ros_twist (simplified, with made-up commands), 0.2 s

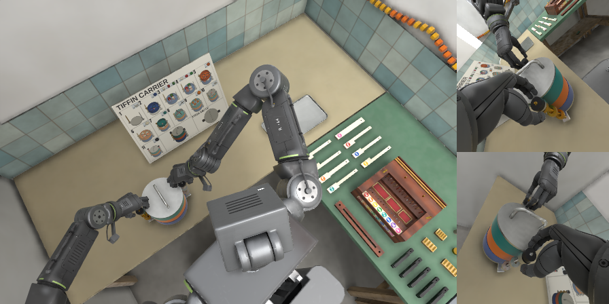R 392 -36 966, 2 1 -100, 61 79 2, 36, tips 12 15 104, 20 64 105, 6 64 106, -8 34 55, -18 33 50. L 424 134 967, 0 -2 -100, 7 100 -2, 36, tips 13 -15 104, 20 -63 105, 5 -63 105, -8 -34 55, -18 -33 50. Base. Camera 58 63 2026, 26 -26 -93, -71 -71 0

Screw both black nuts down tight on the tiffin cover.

right_twist: {linear: {x: 0.002, y: -0.004, z: -0.004}, angular: {x: 0.00, y: -0.02, z: 0.74}}
right_gripper: {position: 0.036}
right_thumb: {thumb_x: 0.000, thumb_y: 0.000, thumb_z: 0.000}
right_index: {index_x: 0.000, index_y: 0.000, index_z: 0.000}
right_middle: {middle_x: 0.000, middle_y: 0.000, middle_z: 0.000}
right_ring: {ring_x: 0.000, ring_y: 0.000, ring_z: 0.000}
right_little: {little_x: 0.000, little_y: 0.000, little_z: 0.000}
left_twist: {linear: {x: -0.001, y: -0.003, z: 0.000}, angular: {x: -0.03, y: 0.00, z: 0.65}}
left_gripper: {position: 0.036}
left_thumb: {thumb_x: 0.000, thumb_y: 0.000, thumb_z: 0.000}
left_index: {index_x: 0.000, index_y: 0.000, index_z: 0.000}
left_middle: {middle_x: 0.000, middle_y: 0.000, middle_z: 0.000}
left_ring: {ring_x: 0.000, ring_y: 0.000, ring_z: 0.000}
left_little: {little_x: 0.000, little_y: 0.000, little_z: 0.000}
cmd_vel: {linear: {x: 0.000, y: 0.000}, angular: {z: 0.00}}
